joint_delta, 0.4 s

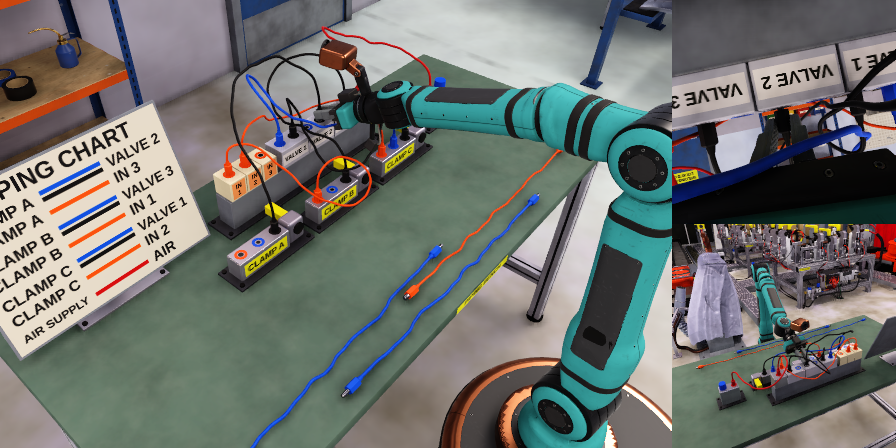R joints 4 -1 113 80 14 -86, 824 -8 159, 90 16 -40, -18 98 0, 17. Base. Camera -70 816 908, 53 -51 -67, -70 -72 0

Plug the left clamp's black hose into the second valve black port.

R500503502494501506484 B500500500
